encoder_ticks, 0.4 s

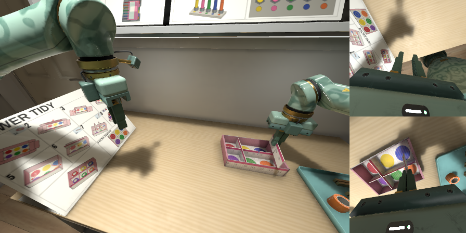R joints 120 43 -103 77 -114 107 11, 618 -300 904, 0 -1 -100, -20 -98 0, 1. L joints 136 50 -87 114 -110 132 -14, 440 213 1056, 1 -1 -100, -56 -83 0, 24. Torso joints 186. Base. Camera 225 18 1237, 82 17 -55, 21 -98 0
3408,2534,874,2928,751,3270,2168,1,3590,2612,1061,3340,794,3551,1886,24,186,0,0,2048

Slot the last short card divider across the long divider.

3383,2460,884,2859,756,3257,2180,0,3590,2612,1062,3340,795,3551,1887,24,186,0,0,2048
